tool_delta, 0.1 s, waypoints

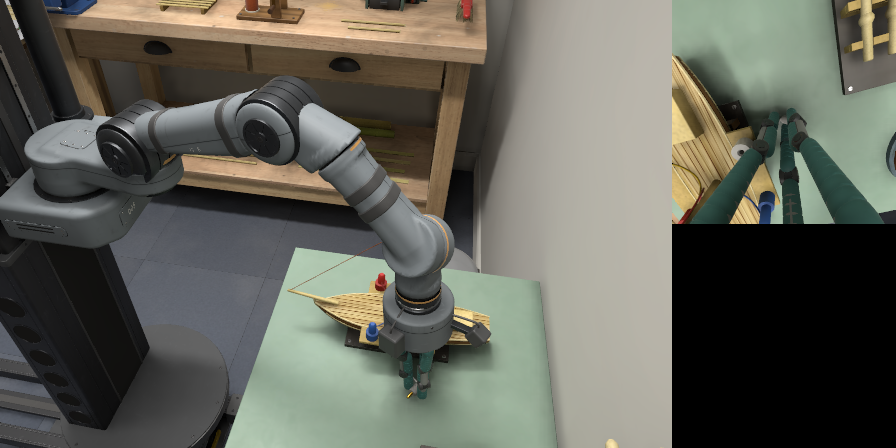R 134 785 476, 9 99 -7, 28 -10 -96, 15. Base. Camera 801, 0 67 74, 100 0 0

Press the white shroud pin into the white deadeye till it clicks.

R499507467511523506492 B501500500
